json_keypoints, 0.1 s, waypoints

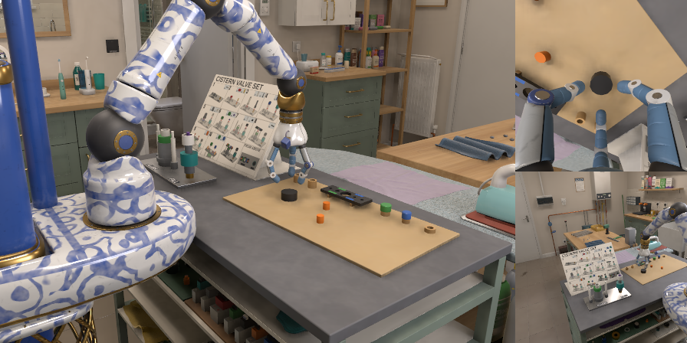R 527 28 74, 1 1 -100, -25 97 0, 55, tips 0 -36 147, 31 18 147, -31 18 147. Base. Camera -250 -947 503, 54 78 -32, 82 -57 0
{"arm": {"points": [526.1, 27.1, 193.7, 536.3, -8.6, 73.5, 517.6, 64.3, 73.9], "thumb": [0.0, -35.7, 146.8], "index": [31.0, 17.7, 146.8], "middle": [-30.9, 17.7, 146.8]}, "base": [0.0, 0.0, 0.000]}

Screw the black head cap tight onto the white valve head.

{"arm": {"points": [525.6, 27.5, 184.4, 536.4, -8.5, 64.5, 517.8, 64.2, 64.4], "thumb": [0.0, -35.8, 146.8], "index": [30.6, 17.4, 146.8], "middle": [-31.0, 17.7, 146.8]}}
